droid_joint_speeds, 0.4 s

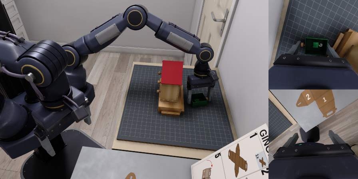R joints -34 21 -14 82 -14 85 23, 449 -120 256, 0 0 -100, 0 -100 0, 110. L joints 25 48 -1 55 -4 62 -69, 601 445 29, 18 -17 -97, -67 -74 0, 86. Torso joints 439. Base. Camera 782 -276 700, -46 59 -66, 80 61 -1

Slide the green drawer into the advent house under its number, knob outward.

[0.00, 0.00, 0.00, 0.00, 0.00, 0.00, 0.00, 0.00, -0.04, -0.06, -0.01, -0.03, 0.00, 0.08, 0.06, 0.23, 0.000, 0.000, 0.000, 0.000]
